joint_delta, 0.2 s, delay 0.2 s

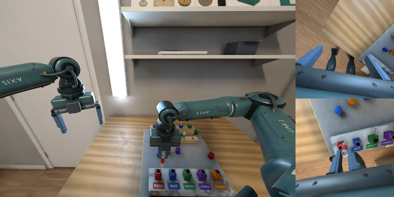R joints 102 59 -100 129 -85 87 -86, 346 -212 167, 0 -1 -100, -42 -91 1, 15. L joints 110 19 -91 79 -72 99 -119, 492 62 305, 0 0 -100, 0 -100 0, 110. Torso joints 434. Base. Camera 114 -38 547, 84 -37 -40, -41 -91 0

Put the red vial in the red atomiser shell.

R505461500510508490548494 L501500501499501501500500 T498 B500500500
